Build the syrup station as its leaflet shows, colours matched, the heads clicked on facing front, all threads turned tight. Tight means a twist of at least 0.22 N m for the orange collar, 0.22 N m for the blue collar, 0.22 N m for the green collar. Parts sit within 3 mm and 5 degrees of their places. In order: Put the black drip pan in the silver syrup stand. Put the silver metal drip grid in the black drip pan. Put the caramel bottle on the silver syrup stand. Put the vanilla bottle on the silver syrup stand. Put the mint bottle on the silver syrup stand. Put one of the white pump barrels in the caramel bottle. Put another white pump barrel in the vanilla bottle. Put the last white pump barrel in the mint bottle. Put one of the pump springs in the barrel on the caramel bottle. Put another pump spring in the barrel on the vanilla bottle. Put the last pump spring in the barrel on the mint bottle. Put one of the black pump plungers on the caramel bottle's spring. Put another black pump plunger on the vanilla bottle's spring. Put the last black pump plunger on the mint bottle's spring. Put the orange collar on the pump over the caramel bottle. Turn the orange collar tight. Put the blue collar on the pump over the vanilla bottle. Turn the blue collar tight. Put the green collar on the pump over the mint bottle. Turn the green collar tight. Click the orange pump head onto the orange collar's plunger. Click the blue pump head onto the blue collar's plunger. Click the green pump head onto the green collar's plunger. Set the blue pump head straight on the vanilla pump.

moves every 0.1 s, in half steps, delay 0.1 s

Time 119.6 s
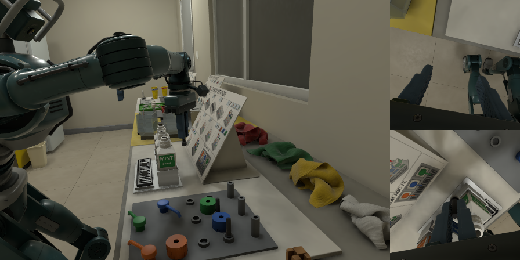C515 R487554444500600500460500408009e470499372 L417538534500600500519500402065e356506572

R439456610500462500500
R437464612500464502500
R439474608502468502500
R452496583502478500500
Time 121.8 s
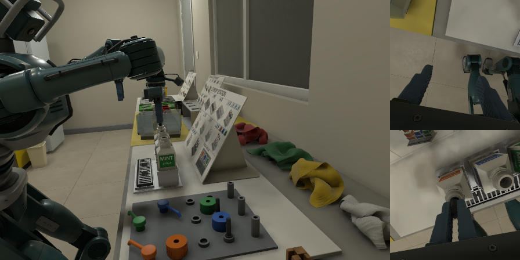C515 R466552482500600500501500400009e469498407 L417538534500600500519500402065e356506572

hold
hold
hold
R502486500
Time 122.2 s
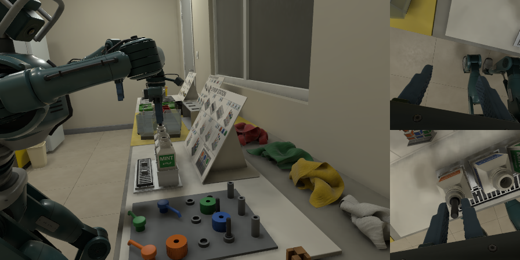C515 R466552482500600500501500400020e469498407 L417538534500600500519500402065e356506572

R502462500e494474502
R509450482500506500504
R525454449498516500500
R540474419500526500500
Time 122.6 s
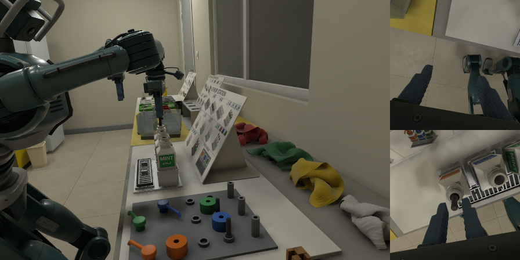C515 R466545480500600500500500400024e468494406 L417538534500600500519500402065e356506572

R547500401500532500500
R549522393500536500500
R551532393500540500500
R551538395498542500500e495518408
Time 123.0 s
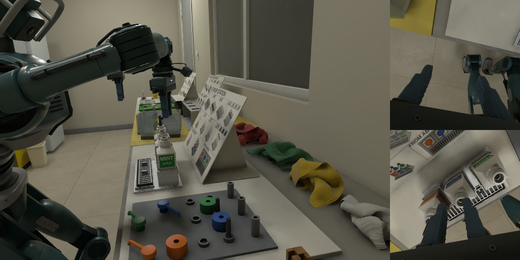C515 R476544460500600501477501403024e470494386 L417538534500600500519500402065e356506572

R549540397498544500500e488518414
R549542399500544500500e482518413
R549544397500544500500
R549544399500544500500
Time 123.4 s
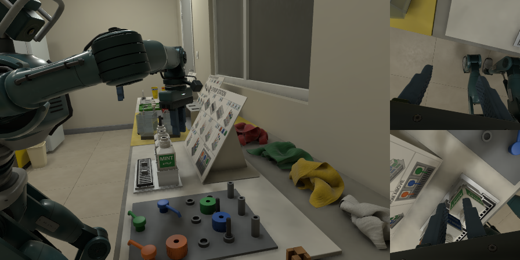C515 R487553437500600500446500416024e468498365 L417538534500600500519500402065e356506572

R547546399498544500500
R547548399498544500500
R549548399500540500500
R547550401500536500500
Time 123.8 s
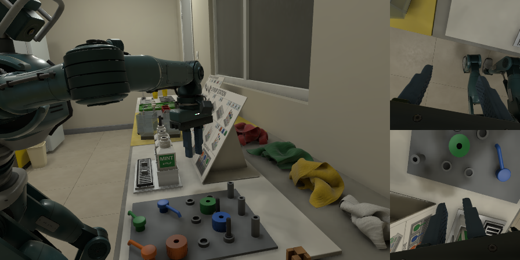C515 R497563415500600500421500439024e462505349 L417538534500600500519500402065e356506572

R545548405498532498500
R538542417498526498500e481514471
R530532437500518500500e487506482
R519520461500510500500
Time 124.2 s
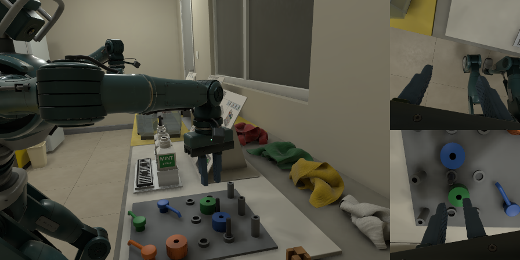C515 R507574394500600500408500460024e457510340 L417538534500600500519500402065e356506572

hold
R502500498
hold
hold
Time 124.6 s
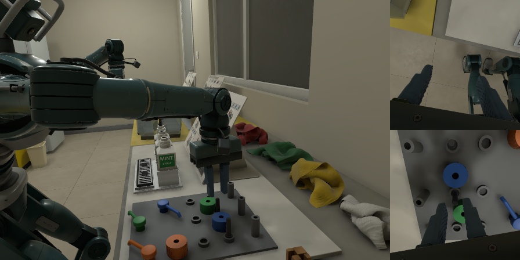C515 R509576389500600500407500464024e456510339 L417538534500600500519500402065e356506572

R498514502
R498530504
R498542504
R498544502500500500484
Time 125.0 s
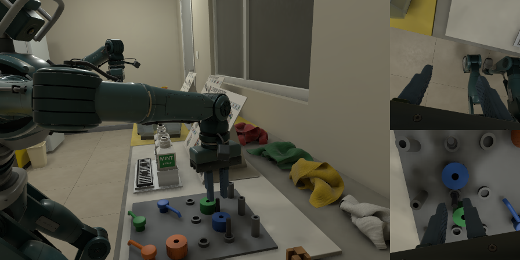C515 R509581390500600500407500464024e456511339 L417538534500600500519500402065e356506572

R498530500
hold
hold
R500496500
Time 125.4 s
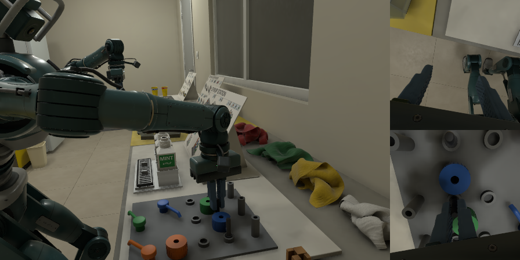C515 R509586390500600500407500464009e457513340 L417538534500600500519500402065e356506572

R500482500
R498462502
R491438520500488500500
R481418539500476500500
